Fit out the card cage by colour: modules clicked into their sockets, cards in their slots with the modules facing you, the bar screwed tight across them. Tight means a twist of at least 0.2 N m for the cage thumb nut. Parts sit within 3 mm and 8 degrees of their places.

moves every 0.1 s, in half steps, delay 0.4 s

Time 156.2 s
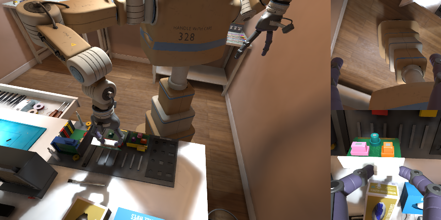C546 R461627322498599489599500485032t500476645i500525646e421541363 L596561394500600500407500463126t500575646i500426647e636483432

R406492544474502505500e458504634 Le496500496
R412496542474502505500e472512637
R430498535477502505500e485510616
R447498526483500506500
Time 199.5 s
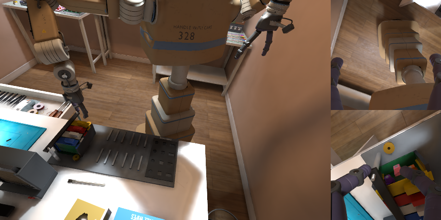C546 R414643370496600498578502438045t500469646i500530647e401532404 L596561393500600500407500463126t500575646i500426647e636482432

R501544501
R496552496
R496548496
R496540499
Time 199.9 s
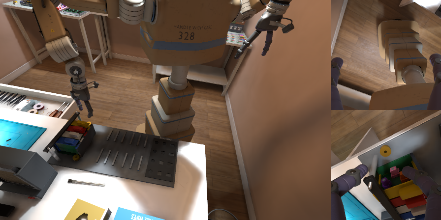C546 R418644372492599489578500438051t500465646i500533647e401531407 L596561394500600500407500463126t500575646i500426647e636482432

R497528500
R499514501
hold
hold
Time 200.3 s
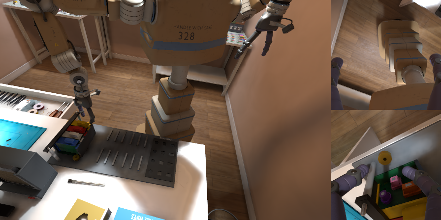C546 R417655371491599489578500438050t500466646i500533647e402536399 L596561393500600500407500463126t500575646i500426647e636482432

R501500501t500501500i500499500
R501516501t500505500i500495500
R501530501501500499500t500505500
R501528501t500505500i500495500
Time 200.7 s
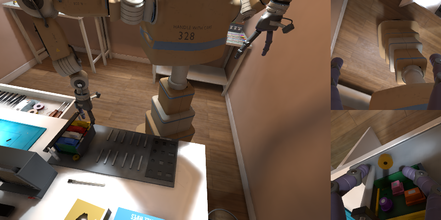C546 R417658371491599488578500438050t500466646i500533647e403538395 L596561394500600500407500463126t500575646i500426647e636482432

R501516501500502500500t500505500i500495500
R501508504t500505500i500495500
R500502503t500505500i500495500
R501500501t500505500i500495500
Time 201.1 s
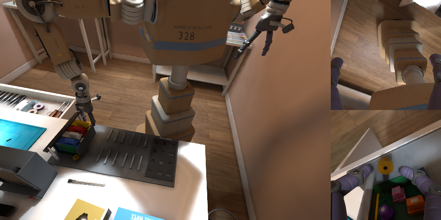C546 R417663371492599489578499438042t500471646i500529647e404540391 L596561394500600500407500463126t500575646i500426647e636482432

Rt500505500i500495500
Rt500505500i500495500
R500496503t500506500i500495500
Rt500506500i500495500
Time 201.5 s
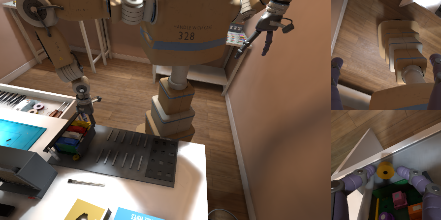C546 R417665371492599489578500437030t500477646i500523647e405542389 L596561394500600500407500463126t500575646i500426647e636482432

R501492501t500503498i500495498e500496497
R503480503t500509496i500485494e494486506
R504462504t500515493i500477489e490478521
R503440506t500517493i500476489e487462544
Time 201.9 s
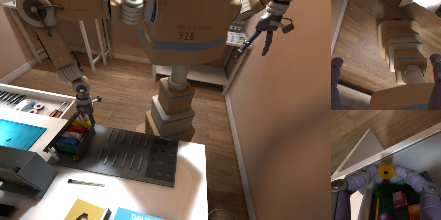C546 R417665371492599489578500437023t500480647i500520647e405542389 L596561394500600500407500463126t500575646i500426647e636482432

R501418504e485450556
R501402504500498500500i500477490e487442569
R500398503500488500500
R497412503500454500500
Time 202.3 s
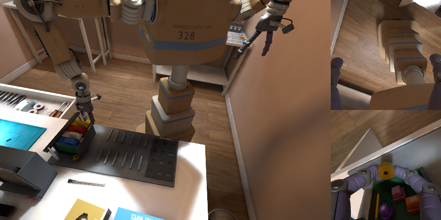C546 R417660371492599489578500437019t500482646i500518646e404539391 L596562393500600500407500463126t500575646i500426647e636482432

R493436501500418500500
R491458503500398500500
R491474503500394500500e504478524
R491486503500392500500e503488511
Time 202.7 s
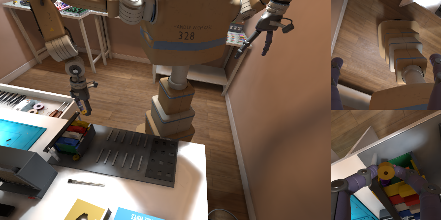C546 R417640372492599488582499442019t500482646i500518646e401528404 L596561394500600500407500463126t500575646i500426647e636482432

R490492501500394500500e503492497
R491496503500392500500e503494486
R493496501499394501500e502496484
R493496501499392501500
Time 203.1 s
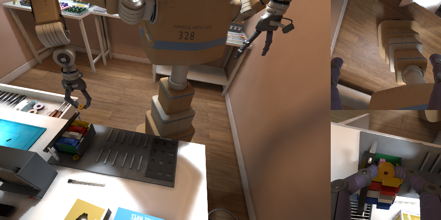C546 R416633372502599487599500510019t500482646i500518646e402520413 L596561394500600500407500463126t500575646i500426647e636482432

R491496503499390501500
R491496503500392500500
R493496501500394500500
R493498501500392500500
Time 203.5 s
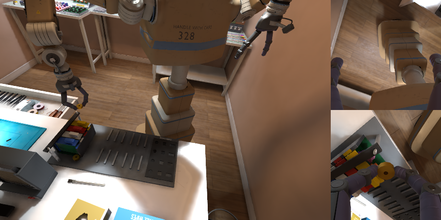C546 R414633372510599491572499570019t500482646i500518646e403518411 L596561393500600500407500463126t500575646i500426647e636482432

R494502503500398500500e502510470
R496514501500426500500
R499524501499460501500
R500518503499482501500
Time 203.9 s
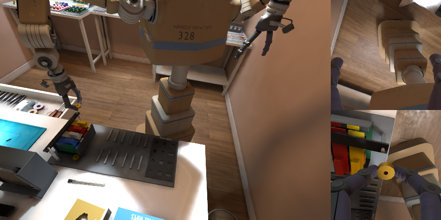C546 R412632372514599500502499600019t500482646i500518646e403517405 L596561394500600500407500463126t500575646i500426647e636482432

R500506503
hold
hold
R494496497
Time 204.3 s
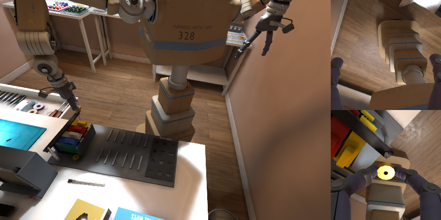C546 R411636372512599507451499587019t500482646i500518646e404520399 L596561393500600500407500463126t500575646i500426647e636482432

R485498493
R486500494
R492500497
R497500500
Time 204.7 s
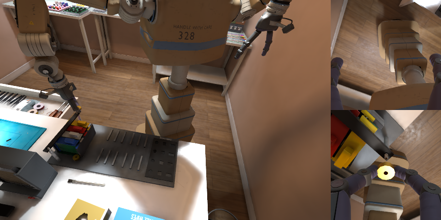C546 R411637372511599507448499586019t500482646i500518646e404521399 L596561394500600500407500463126t500575646i500426647e637482432

R500502503
R501506504
R501510501
R501510501
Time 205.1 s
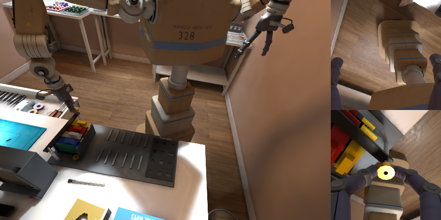C546 R408637370511599507448499586019t500482646i500518646e404522398 L596561393500600500407500463126t500575646i500426647e636482432

R501506501
R500502503
hold
hold
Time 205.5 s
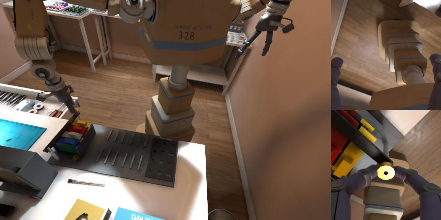C546 R409639370511599507448499586019t500482646i500518646e404523397 L596561394500600500407500463126t500575646i500426647e637482432

Rt500508497i500488496
Rt500501500i500499500
Rt500498500i500502500
Rt500496500i500504500
Rt500493500i500507500
Rt500493500i500507500
Rt500496500i500504500
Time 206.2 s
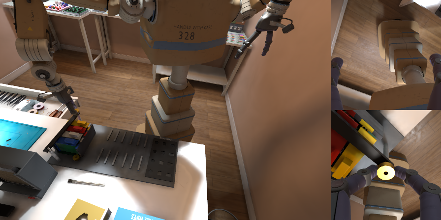C546 R408640370511599507448500586021t500481646i500519646e404524396 L596561394500600500407500463126t500575646i500426647e636482432

hold
R504496504496500507500
R506494506487500518500
R507492504486500520500
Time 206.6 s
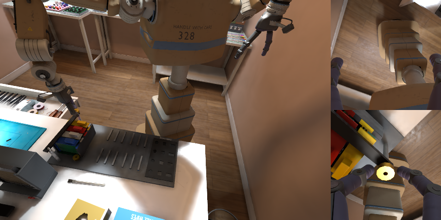C546 R408640370511599507448499586035t500474646i500525646e404524396 L596561394500600500407500463126t500575646i500426647e636482432

R506494503491500511500
hold
R500498503
hold
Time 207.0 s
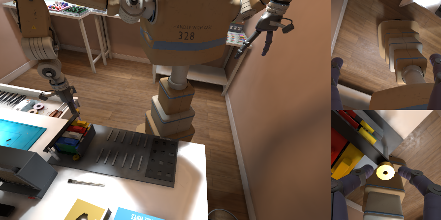C546 R409640371503600502448500586036t500473646i500526646e404523397 L596561393500600500407500463126t500575646i500426647e637482432

R501496504500496500500t500503499i500497499
R501496504500492500500t500508498i500489497
R501496501500468500500t500503499i500495499
R501496501500430500500t500508498i500489497
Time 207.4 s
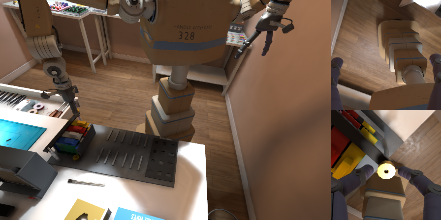C546 R409640370500600500448500586036t500473646i500526646e403522398 L596561393500600500407500463126t500575646i500426647e636482432

R501498501500402500500t500496501i500505502
R501498501499392501500i500506502e501500496
R500496500497388500500t500495502i500508503
R500496503500392500500t500498501i500504501
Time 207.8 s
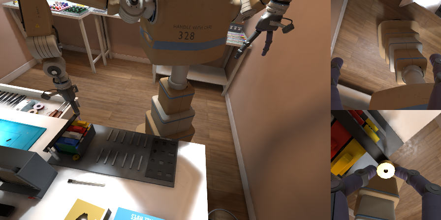C546 R409640371500600500435500576025t500478645i500520645e404521398 L596561394500600500407500463126t500575646i500426647e636482432

R501496504500414500500i500501500
R503498503500456500500i500499499
hold
R500496503500498500500i500499500
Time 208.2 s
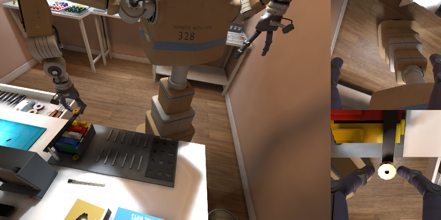C546 R409640370500600500400500509034t500475646i500526647e404521397 L596561394500600500407500463126t500575646i500426647e636482432

R500496503
hold
R501498501500504500500t500505500i500495500
R501498501500506500500
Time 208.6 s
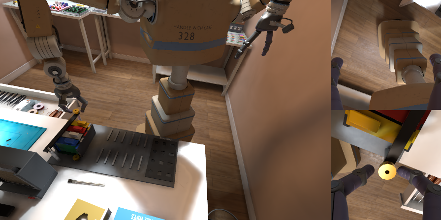C546 R409640371500600500402500480034t500474646i500525646e405520396 L596561394500600500407500463126t500575646i500426647e636482432

R500496503500514500500t500505500i500495500
R501496504500526500500t500505500i500499500
R501496504500554500500t500505500
R501498501499590501500t500503499i500494498
R500498500499616501500t500509496i500484494e494508511
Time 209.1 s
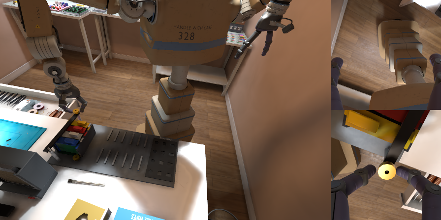C546 R409640370500600501402500481029t500477646i500523647e405520396 L596561394500600500407500463126t500575646i500426647e636482432

R501498501500622500500t500514493i500477490
R500496503500622500500t500515493i500477490
R500496503500624500500t500515494i500477491
R500496503500628500500t500515494
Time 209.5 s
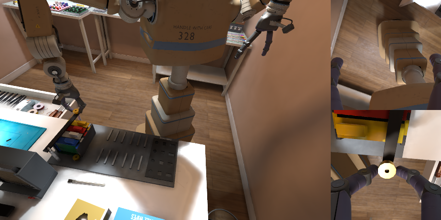C546 R409640371500600501400500510023t500482647i500522647e404520396 L596561394500600500407500463126t500575646i500426647e636482432

R501496504501624501500
R501496504501624501500e496510510
R501496504500624500500
R501496504500624500500
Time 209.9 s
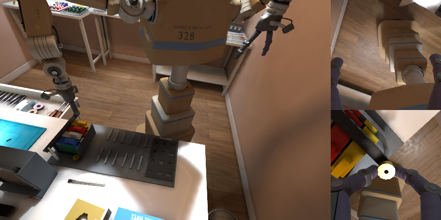C546 R409640370500600500444500583019t500483645i500518646e404522398 L596561393500600500407500463126t500575646i500426647e636482432

R501496504500624500500
R501496504500624500500
R501496504500624500500e496512510
R501496504500624500500
